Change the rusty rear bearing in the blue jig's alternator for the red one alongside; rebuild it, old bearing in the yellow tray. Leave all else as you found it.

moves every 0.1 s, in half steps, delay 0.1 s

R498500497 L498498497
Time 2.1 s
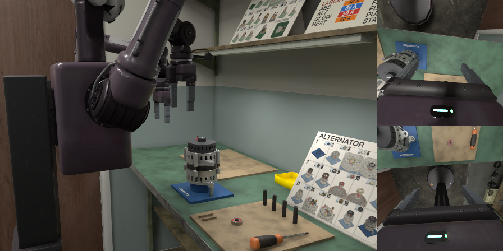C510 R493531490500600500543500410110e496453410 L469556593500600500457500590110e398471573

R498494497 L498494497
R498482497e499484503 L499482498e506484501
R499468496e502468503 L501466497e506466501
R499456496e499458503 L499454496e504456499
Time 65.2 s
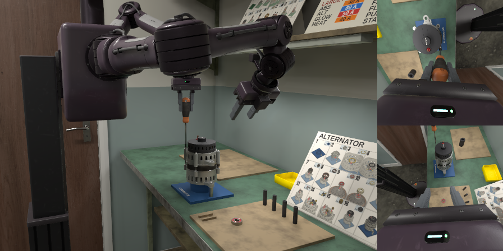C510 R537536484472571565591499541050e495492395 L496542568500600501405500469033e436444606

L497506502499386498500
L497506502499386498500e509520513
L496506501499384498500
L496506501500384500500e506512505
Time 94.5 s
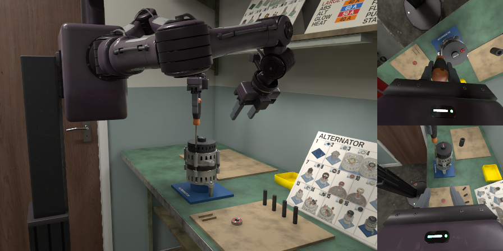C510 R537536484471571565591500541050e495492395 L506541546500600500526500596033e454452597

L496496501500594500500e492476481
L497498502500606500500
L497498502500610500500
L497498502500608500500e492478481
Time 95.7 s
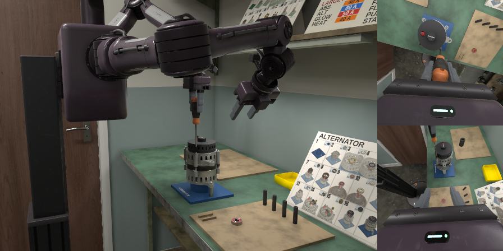C510 R537536484471571565591500541050e495492395 L506540545500600500558500418033e446437586

L496498501500610500500
L497498502499608498500e497492485
L497500502499608498500e503502498
L497498502500608500500e505502497
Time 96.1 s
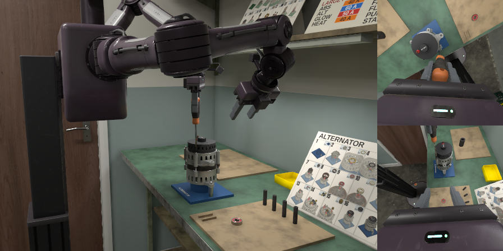C510 R537536484472571565591499541050e495492395 L505540545500600500469500405033e444434581

L497498502500608500500e507502495
L498498501500610500500e505502497
L497498499500610500500e505504497
L496498501500608500500e506504498
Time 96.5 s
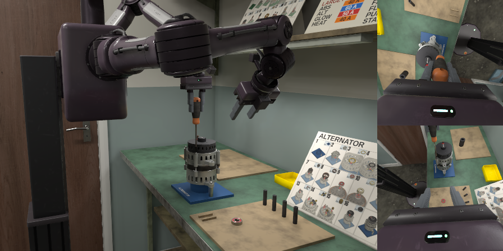C510 R537536484471571565591500541050e495492395 L506540546500600500414500450033e444434582

L496498501500600500500e505502497
L496498501500564500500
hold
hold
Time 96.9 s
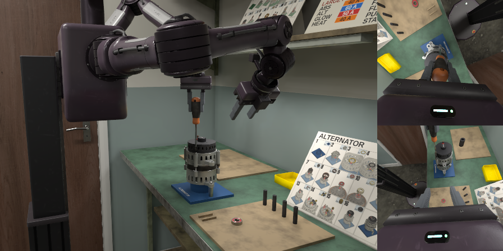C510 R537536484472571565591500541050e495492395 L505540545500600500401500517033e444434581

L497500502500500500500
hold
hold
L496504501
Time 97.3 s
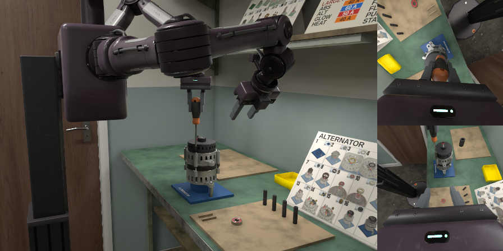C510 R537536484472571565591500541050e495492395 L505540546500600500401500517033e444433581

L497510502
L497512502
L498512501500492500500
L496508501500452500500
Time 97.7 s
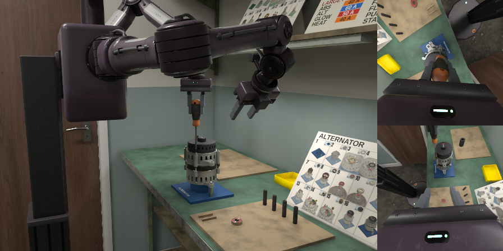C510 R537536484472571565591500541050e495492395 L506543546500600500401500516033e445434581

L496506501500410500500
L495506503499390498500
L497506502497386499500
L497506502497384499500
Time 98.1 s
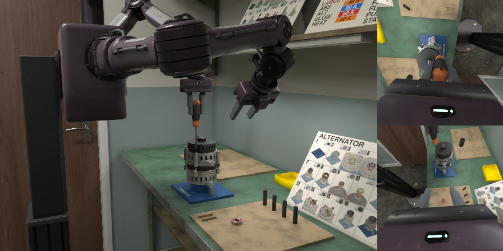C510 R537536484472571565591499541050e495492395 L505543546500600500412500452033e448438586

L496506501500384500500
L496506501500384500500e518526519
L496506501499384498500
L496506501499384498500
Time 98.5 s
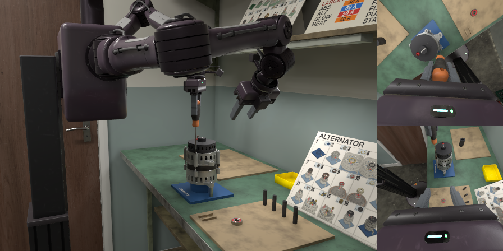C510 R537536484472571565591500541050e495492395 L505543546500600500470500405033e451443591

L498506501499386498500e516530516
L498506501499386498500
L498506501499384498500
L497506502499384498500e514526513
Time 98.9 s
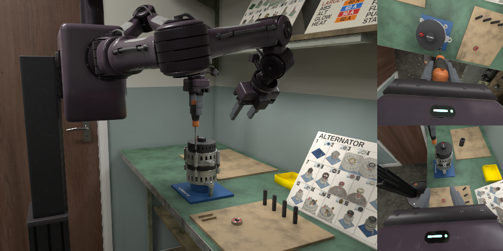C510 R537536484472571565591500541050e495492395 L505543545500600500561500421033e453449595

L497506502499384498500
L497506502500384500500e507510500
L498506501500384500500
L497506502500386500500e505502497
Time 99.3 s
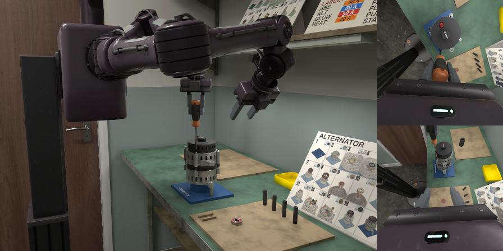C510 R537536484472571565591500541050e495492395 L505543545500600500600500496033e455453597

L497506502500386500500e503500498
L497506502500384500500e502498496
L497506502500384500500e505504497
L497506502500386500500
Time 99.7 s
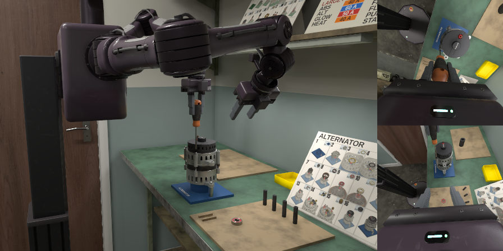C510 R537536484472571565591499541050e495492395 L506543545500600500568500574033e455452597

L496506501500392500500e506506498
L495506503500432500500
L494506502500476500500
hold
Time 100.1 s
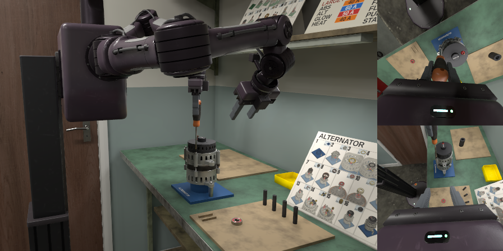C510 R537536484472571565591499541050e495492395 L506543545500600500512500599033e455453598

hold
L496496501500506500500e500492493
L494488502500514500500e496486491
L496484501500526500500
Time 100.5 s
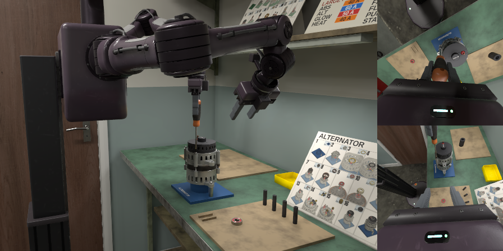C510 R537536484471571565591500541050e495492395 L505542545500600500515500599033e454452597

L496486501500540500500
L496492501500568500500
L497496502500594500500e493480483
L497498502500606500500
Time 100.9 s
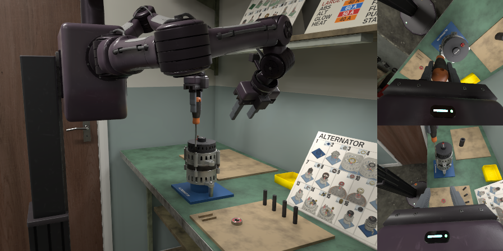C510 R537536484472571565591500541050e495492395 L505540545500600500554500584033e453449596

L497498502500608500500e491476480
L497498502500608500500
L496498501500608500500
L496500501500610500500e491478477
